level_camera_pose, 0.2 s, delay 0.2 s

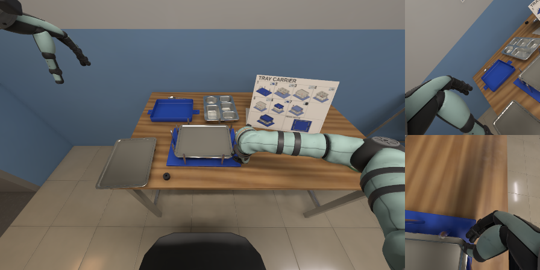R 146 535 348, -45 74 51, 65 66 -38, 9, tips 13 31 103, 17 53 105, 6 52 105. L -312 138 335, 0 100 0, 0 0 -100, 81, tips 13 10 103, 18 -89 104, 3 -90 105. Base. Head 0 42. Camera 606, 0 75 67, 100 0 0
R537634337455574551565566462009t500500500i500500500m500500500 L422534334500600500500500400081t500500500i500500500m500500500 B500500500 E500500

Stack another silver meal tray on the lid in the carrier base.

R538622335457575549566564461013t500495502m498500500
